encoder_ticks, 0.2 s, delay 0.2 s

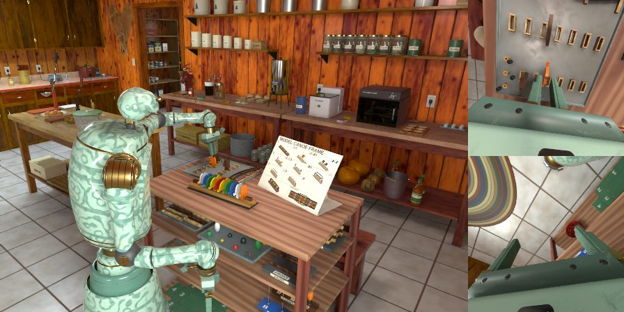R joints 6 -2 11 107 136 124 125, 372 -295 617, 0 0 -100, 0 100 0, 110. L joints 97 81 -86 79 -114 100 -83, 481 560 905, 11 -13 -99, -76 -65 0, 16. Torso joints 241. Base. Camera 307 -1350 1569, 15 93 -34, 99 -15 0
2112,2030,2175,3260,3599,3461,3474,110,3154,2973,1073,2947,750,3189,1105,16,241,0,0,2048

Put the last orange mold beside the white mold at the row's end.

2112,2030,2175,3260,3599,3461,3474,110,3106,2972,1066,2947,785,3116,1137,16,241,0,0,2048
